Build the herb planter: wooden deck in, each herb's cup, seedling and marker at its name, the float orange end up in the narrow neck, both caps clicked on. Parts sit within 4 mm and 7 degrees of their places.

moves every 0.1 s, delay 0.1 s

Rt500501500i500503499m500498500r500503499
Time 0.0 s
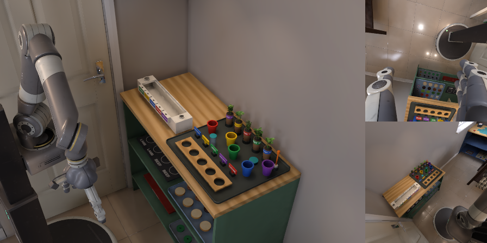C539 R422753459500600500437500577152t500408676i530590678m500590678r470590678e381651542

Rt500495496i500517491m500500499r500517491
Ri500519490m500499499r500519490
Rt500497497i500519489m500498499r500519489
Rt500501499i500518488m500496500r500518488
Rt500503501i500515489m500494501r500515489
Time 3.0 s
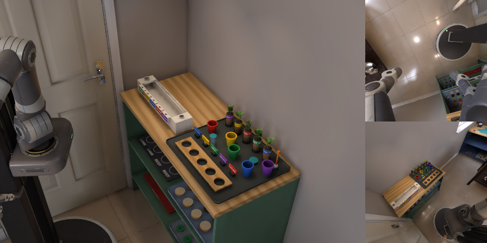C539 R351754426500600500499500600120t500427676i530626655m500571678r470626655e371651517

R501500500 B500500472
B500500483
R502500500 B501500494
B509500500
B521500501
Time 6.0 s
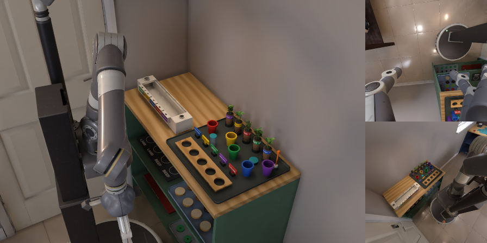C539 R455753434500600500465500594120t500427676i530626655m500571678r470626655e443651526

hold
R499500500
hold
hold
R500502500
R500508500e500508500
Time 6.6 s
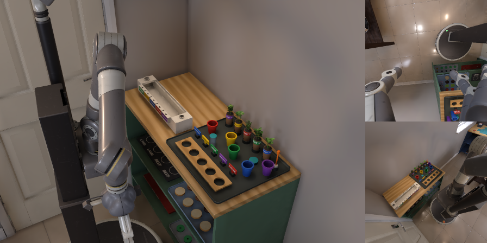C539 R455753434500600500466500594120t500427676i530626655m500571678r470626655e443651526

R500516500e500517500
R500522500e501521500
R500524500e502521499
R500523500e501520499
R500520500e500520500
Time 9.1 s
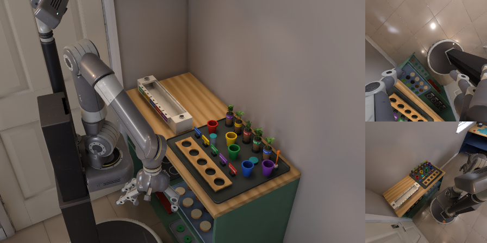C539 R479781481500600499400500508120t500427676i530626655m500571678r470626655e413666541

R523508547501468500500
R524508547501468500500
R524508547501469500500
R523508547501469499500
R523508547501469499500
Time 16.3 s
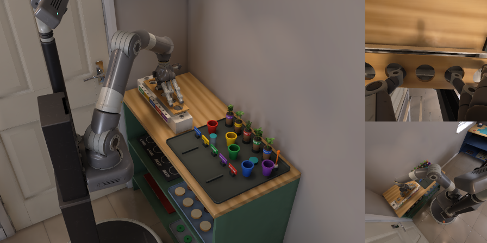C539 R477800682501600498549498413089t500440676i530626655m500552679r470626655e445687601

R498512504
hold
hold
hold
hold
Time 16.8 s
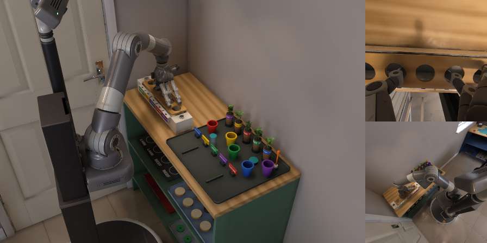C539 R475805686501600499549498413089t500440676i530626655m500552679r470626655e445689605

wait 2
R499502500501501500500
R497505501
R498506501
R500506501
hold
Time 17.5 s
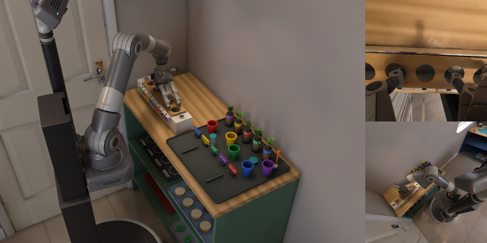C539 R475807686501600499549499413089t500440676i530626655m500552679r470626655e445690605

hold
hold
hold
hold
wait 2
R500505500499499502500
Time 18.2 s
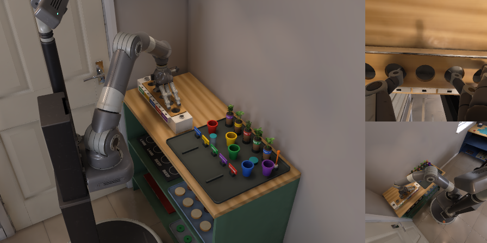C539 R475808686501600500549499413089t500440676i530626655m500552679r470626655e445690605

R500509500498499504500
hold
hold
R499500499500500501500
hold
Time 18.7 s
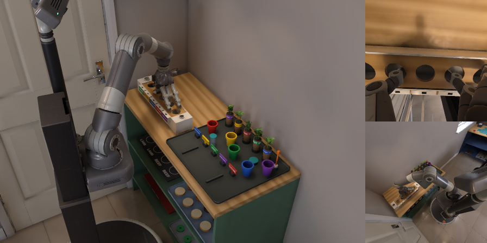C539 R475810686497600498549500413089t500440676i530626655m500553679r470626655e448692607

hold
Rt500488500m500512500
Rt500482498m500518499
Rt500478497m500520498
Rt500485498m500514498
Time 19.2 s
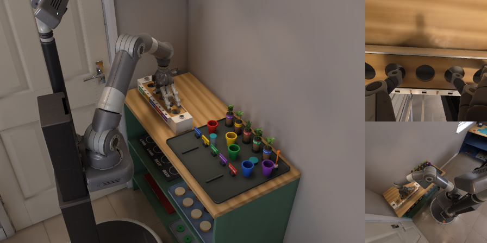C539 R475810686496600498549500413111t500430676i530626655m500564679r470626655e448692607

Rt500499500m500501499
Rt500507501m500496500
R500500500
Rt500505501m500497500
hold
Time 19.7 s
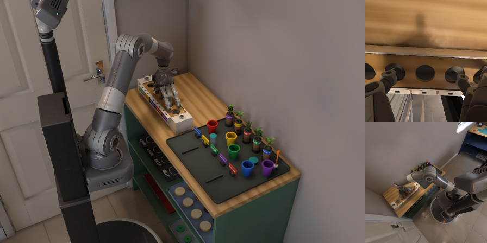C539 R475810686496600498549500413117t500428675i530626655m500568678r470626655e448692607

hold
R500490500
R500480500
R500476500
R500479499
R500488500
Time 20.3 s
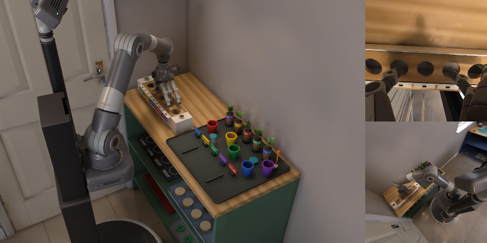C539 R475802686496600498549500413115t500429676i530626655m500567678r470626655e446689604

hold
R500500500
hold
R501500498t500502500i500466521m500495500r500466521
R507499491500496499500t500510500i500452523m500487500r500452523
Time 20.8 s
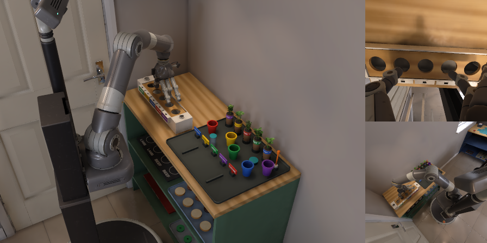C539 R475800686496600498549500413115t500429676i530626655m500567678r470626655e446689604

R515496483500492499500t500510500m500487500
R524493472500488500500t500510500i500477505m500487500r500477505
R531492464500484500500t500507500i500486501m500489500r500486501
R534492461501483500500t500504500i500487500m500495500r500487500
R534492461500483500500t500499500i500487500m500495500r500487500
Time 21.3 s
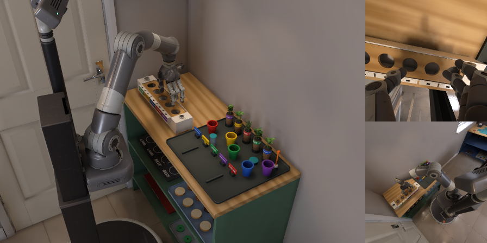C539 R487798672498600498567500426084t500441676i530574678m500549678r470574678e450683593

R534492461500483500500t500499500i500488500r500488500
R535492461500483500500t500502500i500487500r500487500
R534492461500482500500t500506500i500487500r500487500
R534492461500482500500t500508500i500488500r500488500
R534492461500483499500t500508500i500490500r500490500
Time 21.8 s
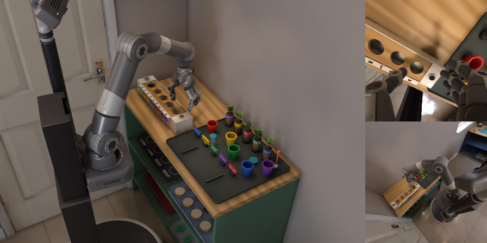C539 R504794653498600498586501449081t500442676i530556678m500546678r470556678e453679583

R534492461500483499500t500508500i500495500r500495500
R534492461500483500500t500504500i500496500r500496500
R534492461500482500500t500501500i500499500r500499500
R534492461500482499500t500506499i500496500m500496500r500496500
R534492461500483499500t500502500i500499500m500500501r500499500
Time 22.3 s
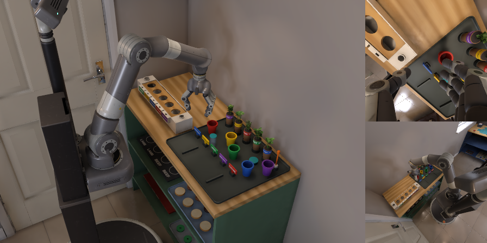C539 R524789629500600499599500484072t500450676i530547678m500546678r470547678e457677571

R534492461500483500500t500507499i500496500m500497500r500496500
R534492461500483500500t500499500i500501500m500502500r500501500
R534492461500482499500t500499500i500501500r500501500
R533492461500482499500
R532493463500483500500e515505485
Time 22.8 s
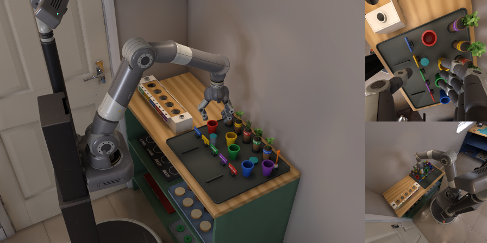C539 R543784607501600500598499518068t500453675i530545678m500545678r470545678e463678563

R530495466500483500500e516505485
R523497474500482499500
R517502481500483499500
R517512481500490499500
R519522479500497500500
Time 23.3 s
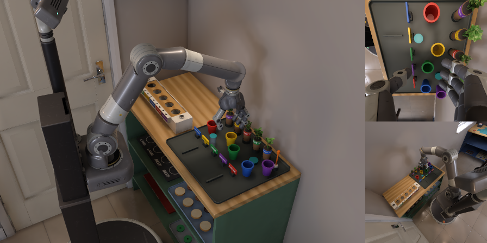C539 R557783592501600501588498548069t500453676i530546678m500545678r470546678e471681557

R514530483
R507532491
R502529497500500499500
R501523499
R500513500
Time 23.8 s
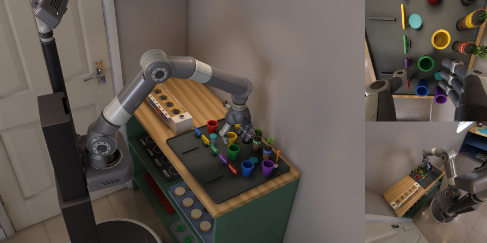C539 R562799586501600501587499549069t500453676i530546678m500546678r470546678e478686556

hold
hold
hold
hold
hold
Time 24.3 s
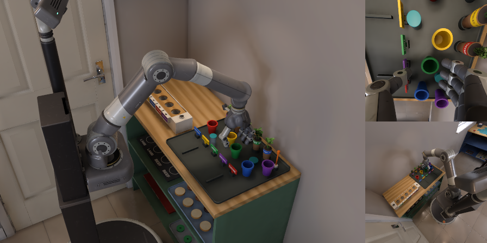C539 R562801586501600501587498549069t500453676i530546678m500546678r470546678e479686556

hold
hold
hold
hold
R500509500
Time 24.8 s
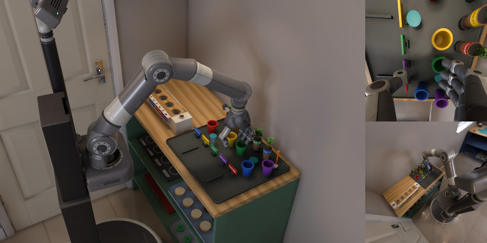C539 R562801586501600501587498549069t500453676i530546678m500546678r470546678e479686556

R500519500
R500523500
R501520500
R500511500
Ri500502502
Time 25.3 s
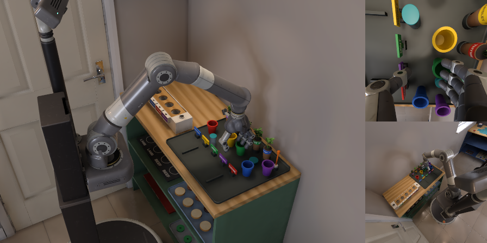C539 R562808587502600502587497549069t500453676i530544676m500546678r470546678e481688556

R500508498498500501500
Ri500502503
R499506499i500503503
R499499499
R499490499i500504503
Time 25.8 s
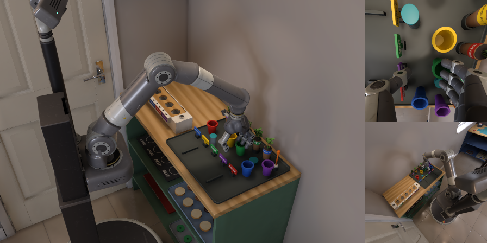C539 R562808587503600503587495549069t500453676i530544677m500546678r470546678e481688556

R500482500
R500479500i500499499
R500487500
hold
hold
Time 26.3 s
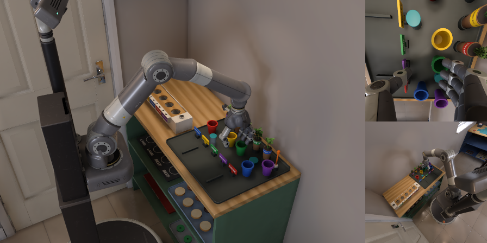C539 R562801586502600501587498549069t500453676i530546679m500546678r470546678e478686556

hold
R500488499
R500477500t500506500i500497500m500497500r500497500
R501470501t500502500i500498500m500498500r500498500
R502470501t500508500i500496500m500496500r500496500
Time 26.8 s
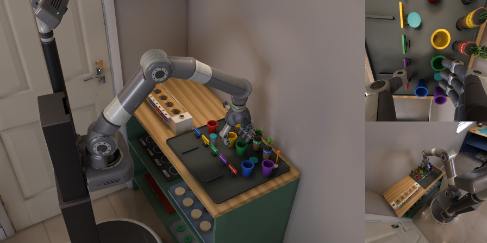C539 R562796586502600501587498549068t500453676i530545678m500545678r470545678e477684556

R503480502500505500500t500499500i500499500m500499500r500499500
R504491502500511501500
R503498503500515501500m500501500
R503500502500517500500
R502501501500518500500
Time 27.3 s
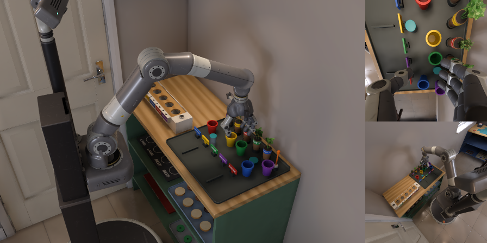C539 R564787587501600501593499536064t500455676i530543678m500543678r470543678e475683557

R502501501500518500500
R502501501500518500500
R502501501500518500500
R502501502500518500500
R502502502500518500500
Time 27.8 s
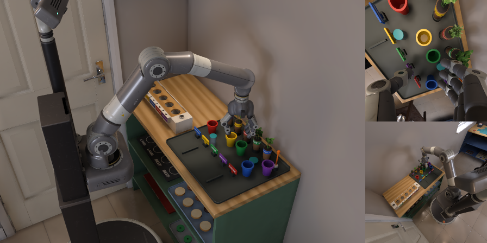C539 R565788588501600500600499498065t500455676i530543678m500543678r470543678e476684561

R502502501500518500500
R502502502500518500500
R503503502500518500500
R503503502500518500500
R503503501500518500500
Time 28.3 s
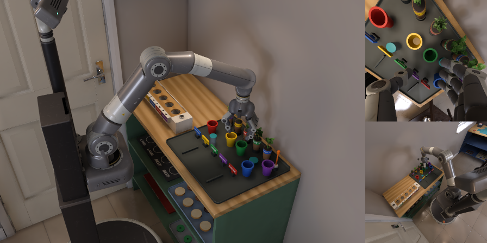C539 R566789589501600499593499464065t500455676i530543678m500543678r470543678e477686564

R503503502500518500500
R503504502500518500500
R502504502500518500500
R502504501500518499500
R503504502500517499500
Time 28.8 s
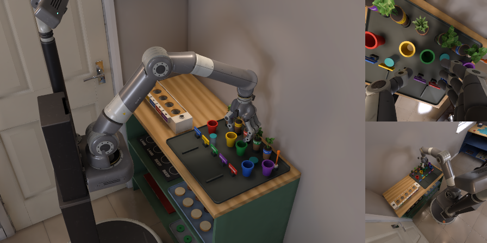C539 R568791590501600499575499434065t500455676i530543678m500543678r470543678e478687567

R503503502500518500500
R503503502500518500500
R503503502500518500500
R502503502500518500500
R502504501500518500500
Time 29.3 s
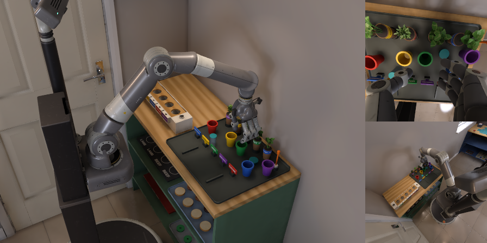C539 R569793591501600499547499412065t500455676i530543678m500543678r470543678e479690570

R502503501500518500500
R501502501500518500500
R501503501500517500500
R502504501500517500500e503504502
R503507502500515500500
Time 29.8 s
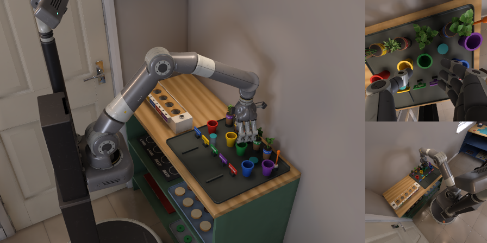C539 R570795592500600499515499401065t500455676i530543678m500543678r470543678e480691573

R503514502500509500500
R503519502
R502514501
hold
hold
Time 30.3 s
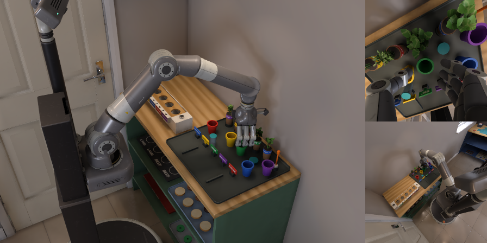C539 R572801593499600499503499400065t500455676i530543678m500543678r470543678e483694575

hold
hold
R499509500
R497518501499501499500
R498522501
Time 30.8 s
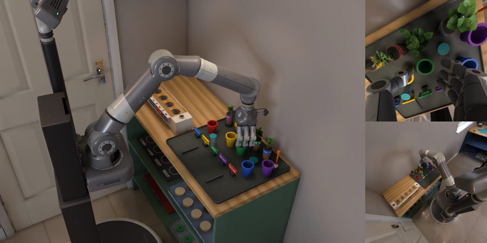C539 R571803592500600499503499400065t500455676i530543678m500543678r470543678e483695575

R499519501
R500512500
hold
hold
hold
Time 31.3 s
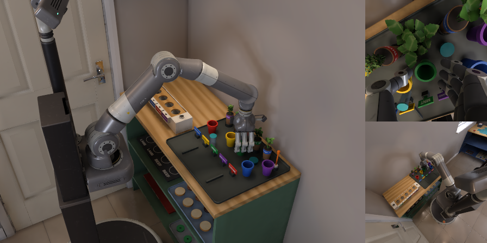C539 R571811593500600498502498400065t500455676i530543678m500543678r470543678e484697576

Rt500504500i500496500m500496500r500496500
Rt500505500i500495500m500495500r500495500
Ri500495500m500495500r500495500
Rt500505500i500495500m500495500r500495500
Rt500505500i500495500m500495500r500496500
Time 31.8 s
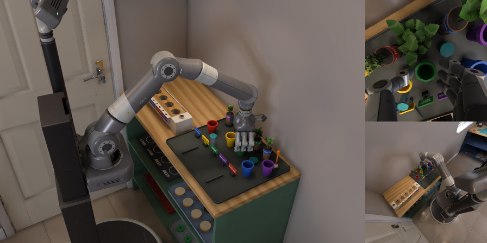C539 R571811593500600498502498400057t500459676i530539678m500539678r470538678e484697576

Rt500501500i500499500m500499500r500499500
Rt500504499i500498499m500498499r500498499
Rt500508498i500497499m500496499r500497499
Rt500509498i500496499m500495499r500496499
hold
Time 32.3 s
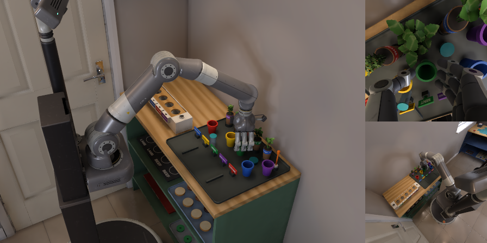C539 R571811593500600498502498400051t500463675i530533677m500538678r470534677e484697576

Rt500507499i500496500m500492499r500497500
Rt500507499m500491499r500497500
Rm500490499
R500498499t500505500m500492499
R500489499t500502500i500501500m500493499r500501500
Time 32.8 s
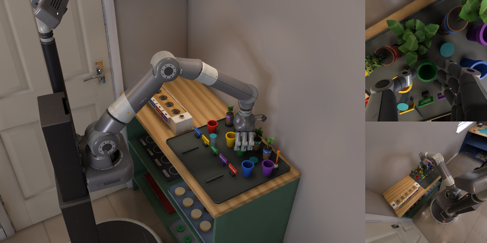C539 R571810593500600498502498400050t500465675i530530677m500538678r470530677e484697576

R499476500t500501500r500502501
R496462504t500501500i500502500m500494499
R492455509500499500500t500501500m500495499r500502501
R485460516500497501500t500501500i500502500
R480471521500495501500t500501500r500501500
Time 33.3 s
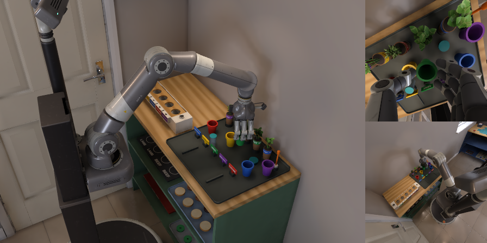C539 R569793596501600498504498400051t500463676i530531677m500538678r470532678e479691575

R480484522499489500500t500501500
R481494521499484500500t500501500r500501500
R476499527500482501500
R469500534500482501500
R464500538500481500500t500502499m500495499
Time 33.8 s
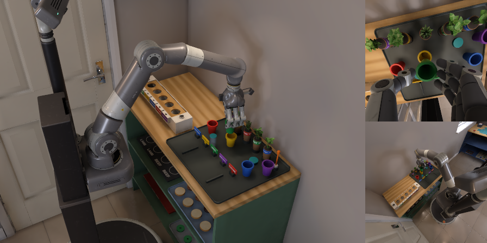C539 R556787609501600498529498404051t500462676i530533678m500537678r470533678e470685576

R463500539500481500500t500503499
R464501538500482500500i500499500r500499500
R465501539500482500500t500505499m500495499
R464501539500482501500t500506499i500498500m500494499r500498499
R464501539500482500500
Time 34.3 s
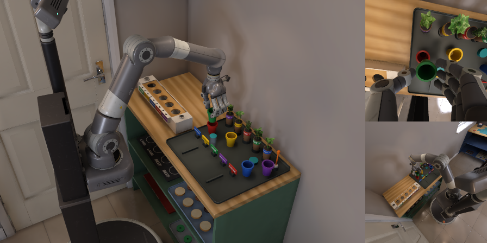C539 R536787631502600498561497421051t500463676i530532677m500537678r470532678e460681579

R464501538500482500500t500504499m500495499r500499500
R464501539500482501500t500503499i500501500r500501500
R464501539501482500500t500502500m500496500
R465501538501482500500t500501500
R464500538500481500500
